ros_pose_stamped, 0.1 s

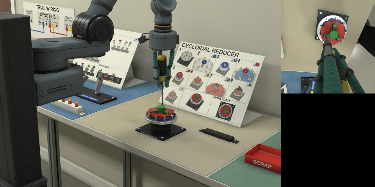R 508 -90 183, 0 0 -100, -58 -81 0, 26. Base. Camera -650 -1079 655, 69 65 -32, 69 -72 1
pose: {position: {x: 0.5081, y: -0.0896, z: 0.1833}, orientation: {x: 0.952, y: -0.306, z: 0.002, w: 0.002}}
gripper: {position: 0.0257}
base: {forward: 0.0000, left: 0.0000, turn_left: 0.000}

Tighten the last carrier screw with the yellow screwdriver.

pose: {position: {x: 0.5109, y: -0.0897, z: 0.1803}, orientation: {x: 0.841, y: -0.542, z: 0.005, w: 0.004}}
gripper: {position: 0.0000}
